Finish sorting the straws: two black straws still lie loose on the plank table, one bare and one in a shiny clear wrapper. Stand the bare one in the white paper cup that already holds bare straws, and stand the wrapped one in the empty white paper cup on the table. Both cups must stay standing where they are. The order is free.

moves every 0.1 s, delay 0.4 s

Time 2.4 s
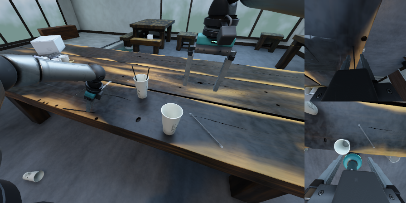C541 R538554328499600500595501468080e579506276 L415611361453588507488501401030e415529304

hold
L500499500500500500494
L499501500
L498503501
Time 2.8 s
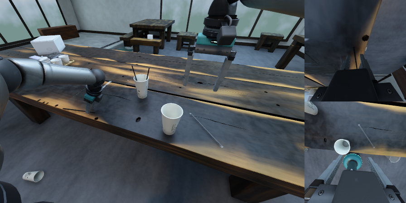C541 R538554328499600499595501468080e580506276 L413615362452587508483500402030e415530304

L498505501
L499505501500500499500
L499505501
L499506501
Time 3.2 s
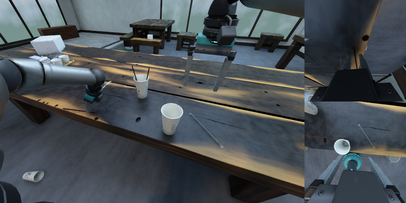C541 R538554328499600499595501468080e579506276 L413615362452587508483500402024e415530304

L500506500
L500505500
L500505500
L500506500
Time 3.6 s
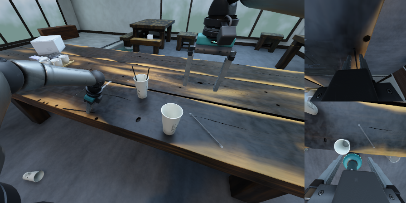C541 R538554328499600499595500468080e579506276 L412617363453588508483500402024e416531304

L500500500
hold
hold
hold
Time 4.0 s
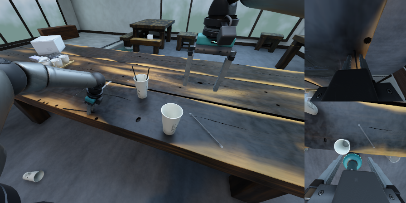C541 R538554328499600500595501468080e579506276 L412619363453588508483500402024e416533305

hold
hold
L500500500500500500484
hold
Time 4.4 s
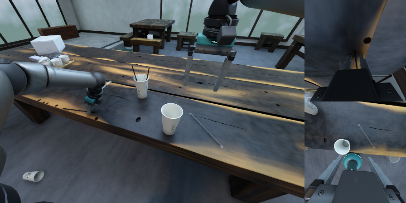C541 R538554328499600499595501468080e579506276 L412619363453588508483500402024e416533305

hold
hold
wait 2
L505491503501499498500
L511481507501499495500
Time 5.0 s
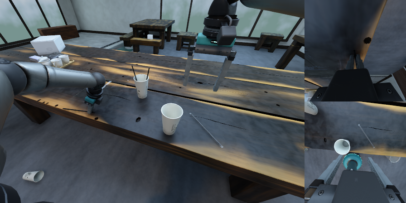C541 R538554328499600499595500468080e579506276 L412619363453588508483500402006e416533305

L517471509501498491500
L521464511501497487500
L524459512501497485500
L526457513502497484500
L528457513502497484500
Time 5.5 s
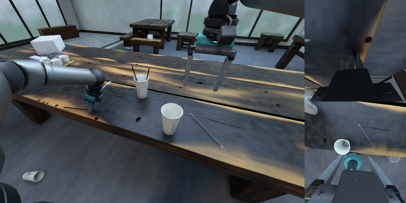C541 R538554328499600499595500468080e579506276 L415613365457590509484502401006e415530304

L528458513501497483500e505485502
L529458513501496483500
L529459512502496483500
L528460511502497482500
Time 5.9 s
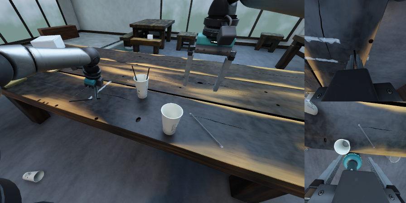C541 R538554328499600499595500468080e579506276 L425598370475596509489507401006e414526303

L528461511502497482500
L529463512502496483500
L528465511502496483500
L529466511502497483500
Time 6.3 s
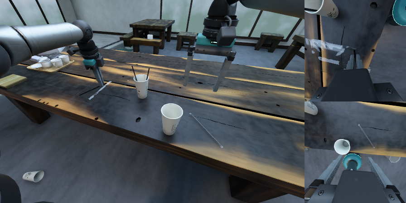C541 R538555328499600499595500468080e579506276 L437580375500599511497511401006e417520304

L529467510502497483500
L531468510502496482500
L531471510502496482500e508495504
L532473511502496483500
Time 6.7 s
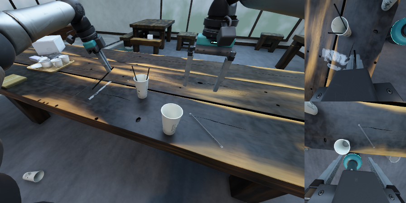C541 R538555328499600499595500468080e579506276 L449563380525596515506514401006e420517306

L534474511502496483500
L537477512502497483500
L539480513502497483500
L538486513502497484500
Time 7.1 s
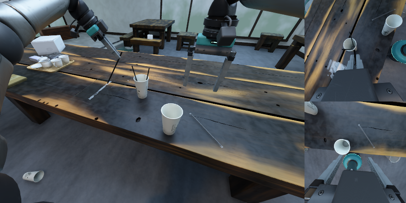C541 R538555328499600499595500468080e580506276 L463550385548585520515514402006e425515308

L534491513502497486500
L526497512501498490500
L517501510501498494500
L508501506501499497500
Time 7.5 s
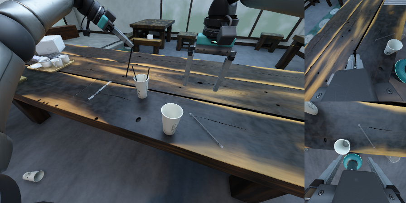C541 R538554328499600499595501468080e579506276 L481539391569568526524512404006e430517311

L502500502
hold
hold
L498511500
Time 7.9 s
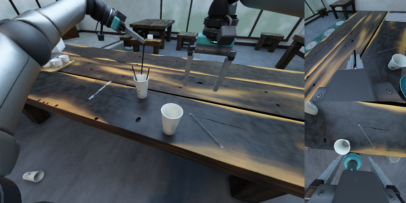C541 R538554328499600499595501468080e579506276 L491537396576558529529510405006e434519313

L497523501
L494536503e492514499
L494544503
L494549502
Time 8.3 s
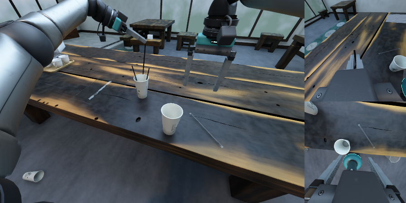C541 R538554328499600499595500468080e579506276 L491537396577557529529511405006e435519314

L495548502
L496541502
L497532502499499500500
L498522501
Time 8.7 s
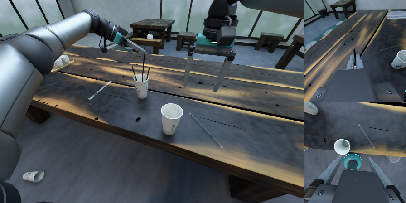C541 R538555328499600499595501468080e580506276 L489552397577557529529510405006e432526313

L498515501500500500510
L499508501
hold
hold
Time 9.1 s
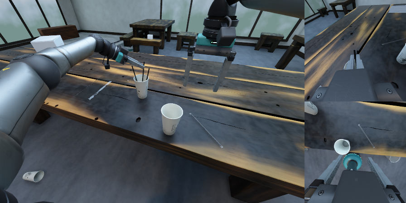C541 R538555328499600499595500468080e580506276 L487570397577557529529510405006e432535313

hold
hold
R507507500503498499460 L495493498
R514515499506495499460 L490484496
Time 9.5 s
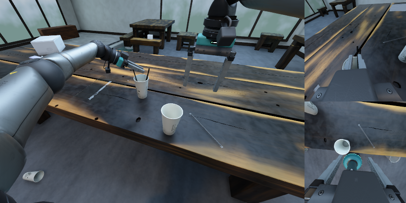C541 R538555328499600499595500468080e580506276 L487574398577557529529510405016e433537313

R520523496508493499460 L485474494e484485494
R523528493511491498462 L484467493500500500534
R524533490512489498500 L483459493
R523534489512488499500 L485456493
R522536490512488499500 L487463495
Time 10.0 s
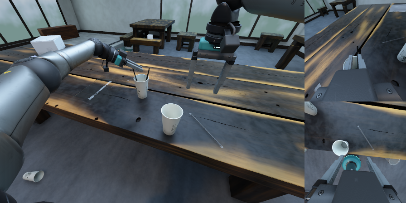C541 R541558328500600504596501471068e584507274 L485571397577557529529510405016e430536312

R520537490511488499500 L491474496
R519537491511487500500 L495486498
R519537492511486500500
R518537493510486500500
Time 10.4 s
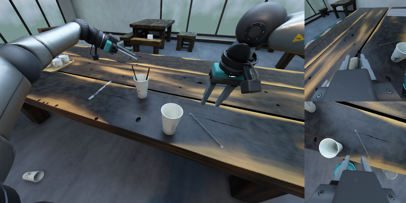C541 R551571324500598521599503487032e599515264 L478554394577557530529510405037e424527310

R517538495509486500500
R516538498509486501500e511517471
R515536499509486501500
R513532501508487501500
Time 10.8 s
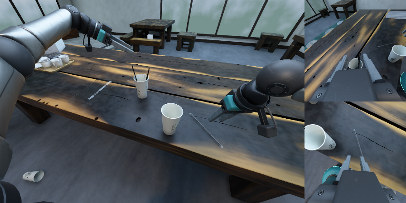C541 R559587321495592538600503507030e610526250 L475547393577557529529510405050e423524309

R511528503507488501500
R508522504505492500500
R505515503503496500500
R502508502501498500500
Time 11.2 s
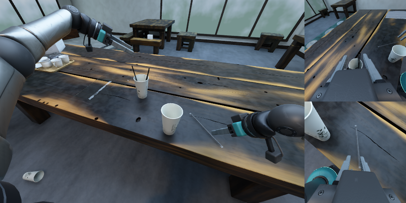C541 R566604319484586548596502528030e614534238 L475547393577557529529510405050e424524309

hold
hold
hold
hold
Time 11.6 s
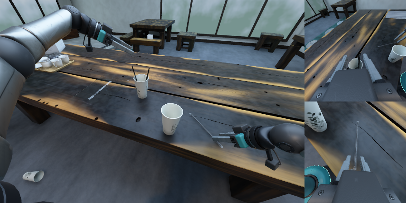C541 R570614320477582552591500540030e615539235 L475547393577557529529510405050e424524309

R500500500500500500494
R501502500
R501504500
R501506500500501501500
R501506501
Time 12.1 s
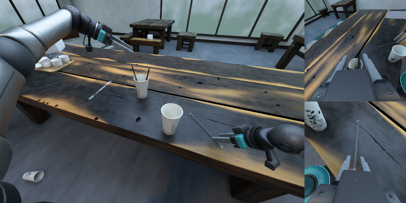C541 R570615321477582552591500541030e615539235 L475547393577557529529510405050e424524309

R501505500
R500505500
R500506500
R500506500
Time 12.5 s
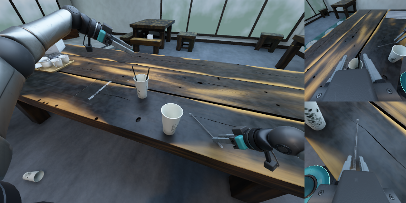C541 R571617321477582552592500540024e615539235 L475547393577557529529510405050e424524309

R500505500
R500500500
hold
hold
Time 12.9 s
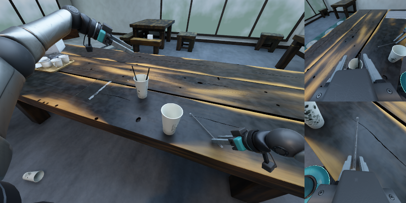C541 R571619321477582552592501540024e614541236 L475547393577557529529510405050e424524309

hold
hold
hold
R500500500500500500485
hold
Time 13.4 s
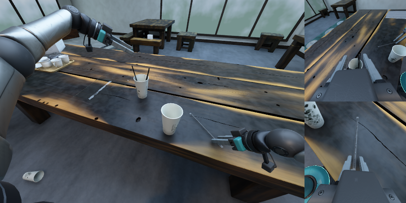C541 R571619321477582552592501540024e614541236 L475547393577557529529510405050e424524309

hold
hold
hold
hold
hold
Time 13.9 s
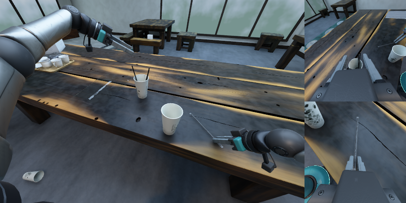C541 R571619321476582552592501540009e614541236 L475547393577557529529510405050e424524309

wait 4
R497490499498502501500
R493479498495504502500
R489470497491506503500
R485464496488508504500
R483460497486509504500
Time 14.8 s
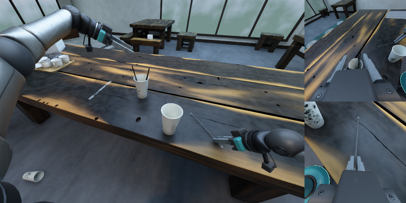C541 R571619320477582552592501540008e614541236 L475547393577557529529510405050e424524309

R481458497485509505500
R480457497485509505500
R481457497486510505500e490475522
R480458498486510505500
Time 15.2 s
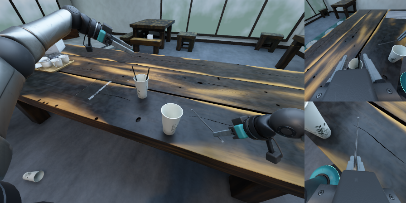C541 R565604319477588542595510529008e614535238 L475547393577557529529510405050e424524309

R480458498485510505500
R479459499485510505500
R478461499485510505500
R478463499486510504500
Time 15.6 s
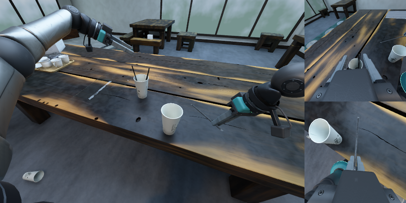C541 R557585318476594525597522512008e611526247 L475547393577557529529510405050e424524309

R478463499486510504500
R478465499486510505500
R479468500485510505500
R479470500485510505500e478485517
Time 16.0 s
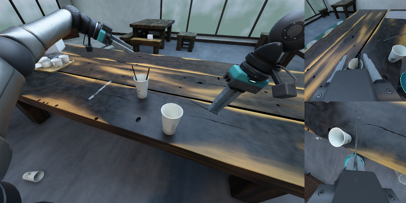C541 R548567317472596507595529491008e604517256 L475547393577557529529510405050e424524309

R478472500486510505500
R478475500486510505500
R479478501486510505500
R480480502486510504500
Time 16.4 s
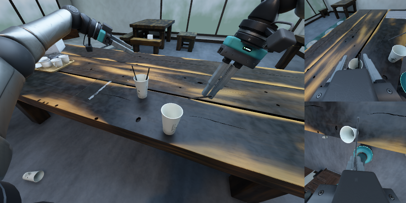C541 R538552317465593491590530470008e595510265 L475547393577557529529510405050e424524309

R480483502486510504500
R481487502485510505500
R482491502486510505500
R484495503487509504500
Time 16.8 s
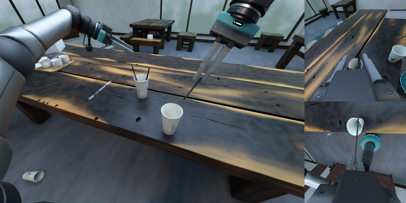C541 R529542317457587477582528450008e586506272 L475547393577557529529510405050e424524309

R486498504489508503500
R490502504492506502500
R494503504494504502500
hold
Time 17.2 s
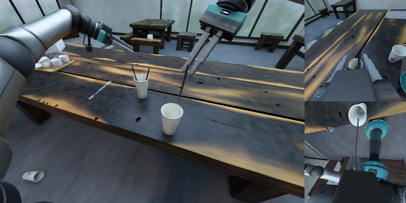C541 R521536318447578466572520433008e578506277 L475547393577557529529510405050e424524309

R499501501
hold
hold
R501511503
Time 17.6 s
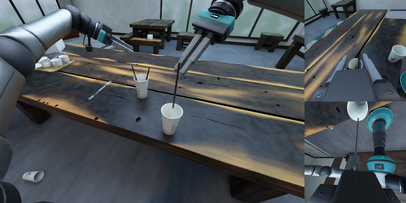C541 R517537320442572461566513426008e574508280 L475547393577557529529510405050e424524309

R501523505
R502536508e502515503
R502544510
R502549510
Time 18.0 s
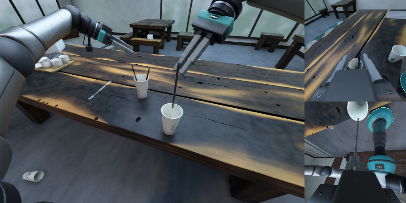C541 R517537320442572462566514426008e573509281 L475547393577557529529510405050e424524309

R502549508
R502541507
R502532505
R501522504
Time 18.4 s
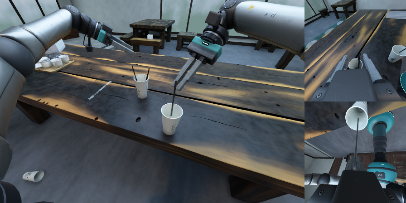C541 R517554323442572461566514426008e574515282 L475547393577557529529510405050e424524309

R501515503
R500507501
R500502500
hold
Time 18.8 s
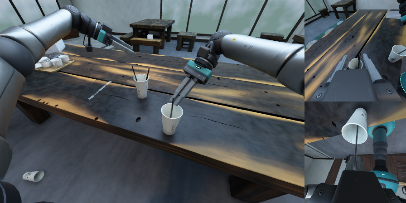C541 R518571326442571461566514426008e573525284 L475547393577557529529510405050e424524309

hold
R500500500500500500508
hold
hold
hold
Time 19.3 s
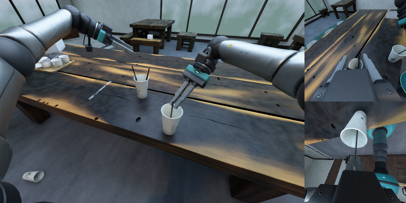C541 R518573326442572462566514426008e572527285 L475547393577557529529510405050e424524309

R500498501
R503492502
R507484503
R511474503
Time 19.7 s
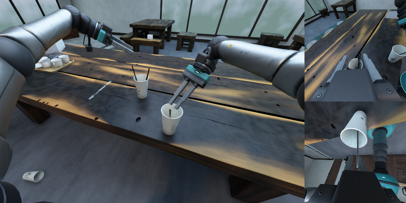C541 R518573326442572462566514426016e572527285 L475547393577557529529510405050e424524309

R515466503500500500534
R518459501
R520458498
R517463498
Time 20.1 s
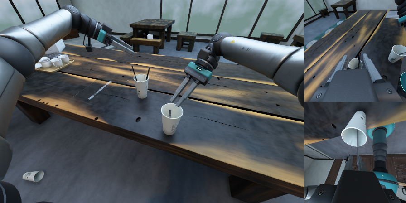C541 R520570327442572462566514426016e572526285 L475547393577557529529510405050e424524309

R512474499
R505487500
hold
R500500500
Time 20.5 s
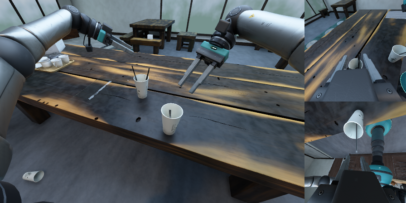C541 R527553328442572462566514426037e571518284 L475547393577557529529510405050e424524309

hold
hold
hold
hold
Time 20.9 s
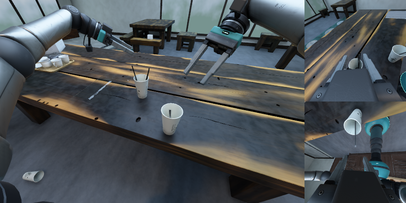C541 R531546328442572462566514426050e569515284 L475547393577557529529510405050e424524309

hold
hold
hold
hold
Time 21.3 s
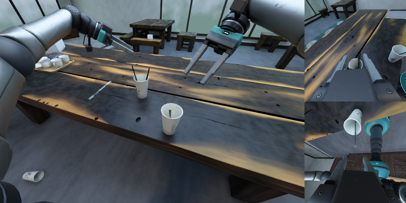C541 R531546328442572462566514426050e568515284 L475547393577557529529510405050e424524309

hold
hold
hold
hold
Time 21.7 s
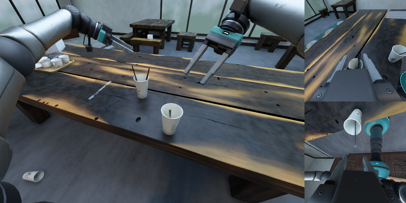C541 R531546328442572462566514426050e568515284 L475547393577557529529510405050e424524309

done
